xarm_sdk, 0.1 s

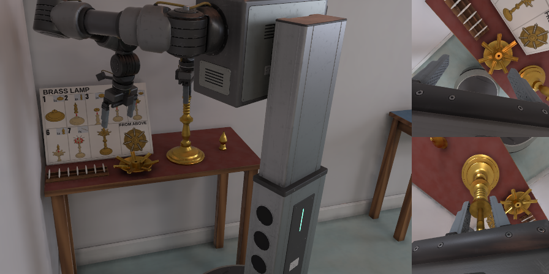R 447 -71 955, 0 0 -100, -62 79 0, 36. L 456 234 943, 24 4 -97, 22 -98 1, 110. Base. Camera -706 910 1496, 66 -62 -42, -67 -74 4
right.set_servo_cartesian([447.0, -71.1, 955.0, -179.9, 0.3, -142.0])
right.set_gripper_position(275)
left.set_servo_cartesian([456.0, 234.4, 943.4, 179.1, -14.3, 13.0])
left.set_gripper_position(850)
base.move(0.0, 0.0, 0.0)

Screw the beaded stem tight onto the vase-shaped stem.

right.set_servo_cartesian([447.3, -71.2, 954.8, -179.9, 0.3, -145.0])
right.set_gripper_position(8)
left.set_servo_cartesian([456.0, 234.3, 943.4, 179.1, -14.3, 13.0])
